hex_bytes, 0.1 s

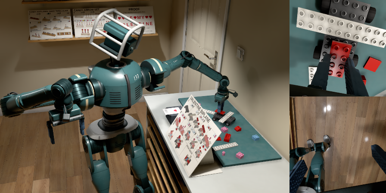R -296 720 1039, 0 100 0, -85 0 -52, 110. L 520 1049 1839, 1 100 -1, -63 -1 -77, 25. Base. Camera 1136, 1 46 89, 100 -1 0

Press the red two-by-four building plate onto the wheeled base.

8008008008008008000008057F781A806800815DDE800800800
